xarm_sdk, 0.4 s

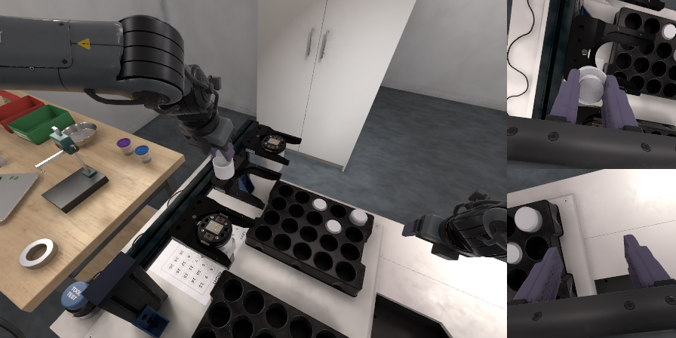R 678 -133 154, 43 6 -90, 14 -99 0, 74. L 500 346 304, 37 7 -93, 21 -98 1, 29. Base. Camera 224 48 671, 55 41 -73, 60 -80 0
right.set_servo_cartesian([677.9, -132.5, 153.9, -179.9, -25.7, 7.8])
right.set_gripper_position(669)
left.set_servo_cartesian([499.8, 346.1, 304.3, 179.6, -22.3, 12.0])
left.set_gripper_position(260)
base.move(0.0, 0.0, 0.0)

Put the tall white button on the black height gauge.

right.set_servo_cartesian([678.3, -133.6, 154.6, -179.9, -25.8, 7.8])
left.set_servo_cartesian([500.2, 345.2, 304.3, 179.7, -22.3, 12.1])
left.set_gripper_position(0)
base.move(-13.0, 29.6, 8.3)
